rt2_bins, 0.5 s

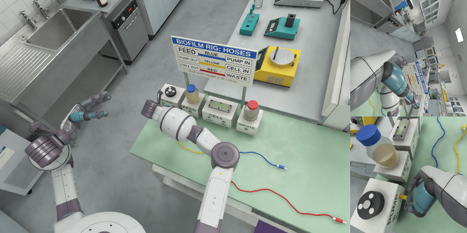R 898 91 69, 62 31 -72, -15 -85 -50, 4, tips 22 40 133, 27 73 137, 9 56 79. L 590 179 558, 56 -83 1, -78 -52 36, 119, tips 21 13 152, 30 -130 154, 6 -130 154. Base. Camera 235 -300 1153, 48 28 -83, 24 -95 -18

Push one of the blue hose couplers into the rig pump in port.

0 94 108 145 107 113 192 228 129 127 128 127 131 128 128 127 136 128 128 128 128 128 128 0 128 128 128 128 128 128 128 128 128 128 128 128
